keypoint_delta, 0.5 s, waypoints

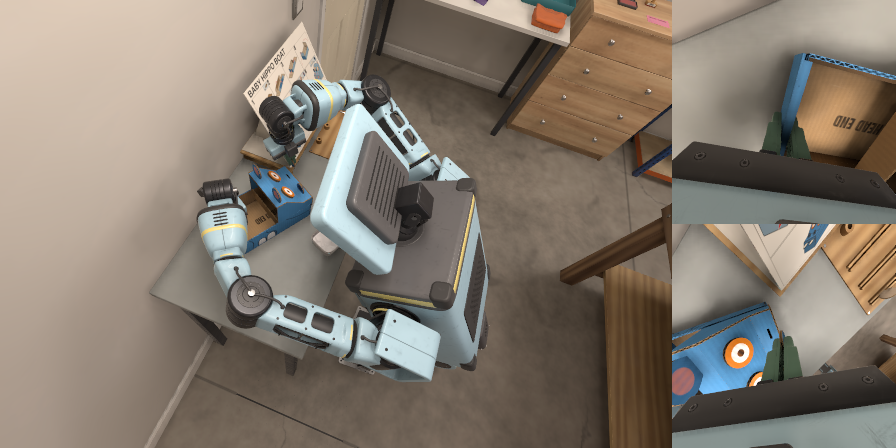R -43 840 692, 17 98 11, 81 -20 56, 3. L -218 975 504, 0 100 0, 78 0 63, 9. Base. Camera 1881, 10 87 49, 99 -12 0

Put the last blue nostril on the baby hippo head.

R485533482504499504496501501 L500499500493500495507500506 B500500500
